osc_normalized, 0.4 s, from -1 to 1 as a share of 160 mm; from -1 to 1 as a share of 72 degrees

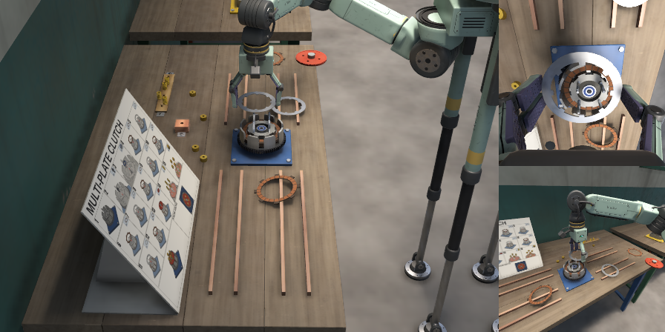R 709 167 128, 0 -1 -100, -100 3 0, 97. Base. Camera 689 1672 1052, 2 -80 -60, -100 -2 -1

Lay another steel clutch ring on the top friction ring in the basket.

[-0.069, 0.159, -0.042, 0.003, 0.005, 0.015, -0.46, 0.000, 0.000, 0.000]
